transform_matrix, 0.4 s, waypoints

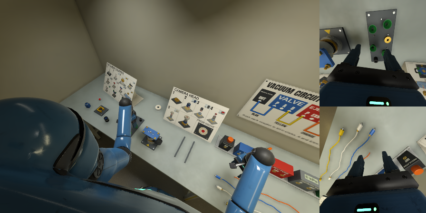R 436 -278 162, 0 0 -100, 71 70 0, 54. L 459 441 111, 0 -1 -100, 35 94 -1, 68. Base. Camera 99 33 916, 57 28 -77, 44 -90 0
right matrix: -0.703 0.712 0.000 0.436 0.712 0.703 0.001 -0.278 0.000 0.000 -1.000 0.162; gripper: 0.054
left matrix: -0.937 0.348 -0.002 0.459 0.348 0.937 -0.006 0.441 -0.001 -0.007 -1.000 0.111; gripper: 0.068
base: 0.000 0.000 0.000

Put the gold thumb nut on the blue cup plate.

right matrix: -0.702 0.712 0.000 0.436 0.712 0.702 0.000 -0.278 0.000 0.000 -1.000 0.162
left matrix: -0.989 -0.146 0.002 0.464 -0.146 0.989 -0.001 0.497 -0.002 -0.001 -1.000 0.059
